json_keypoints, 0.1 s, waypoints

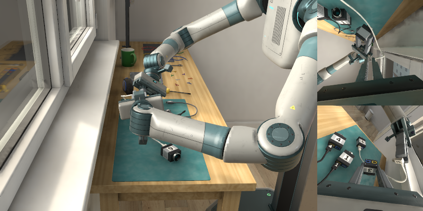R 586 100 73, 14 83 -54, 77 24 59, 44. L 608 124 176, 5 -99 -13, 98 7 -17, 14. Base. Camera 606 1150 611, -6 -91 -42, -100 5 3
{"right": {"points": [568.4, 0.5, 137.2, 561.2, 92.5, 54.2, 610.4, 108.1, 91.6]}, "left": {"points": [601.7, 242.7, 191.2, 625.0, 125.1, 173.3, 591.3, 122.5, 179.0]}, "base": [0.0, 0.0, 0.000]}

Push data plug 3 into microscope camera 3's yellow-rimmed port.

{"right": {"points": [583.8, 9.1, 110.2, 555.1, 125.2, 81.7, 608.5, 127.1, 86.2]}, "left": {"points": [598.7, 245.1, 180.4, 614.3, 126.2, 169.9, 594.6, 125.0, 173.0]}, "base": [0.7, 0.2, -0.001]}
